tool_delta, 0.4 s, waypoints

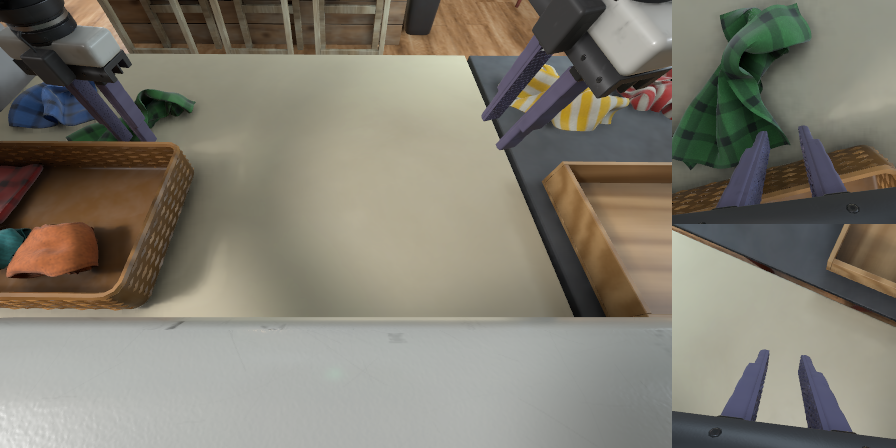R 219 240 289, 0 98 21, 25 20 -95, 36. L -356 333 373, 0 100 0, 99 0 -14, 36. Base. Head 0 60. Camera 1146, 0 87 50, 100 0 0

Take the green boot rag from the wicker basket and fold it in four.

R500500500 L500500518500500500500 B500500500
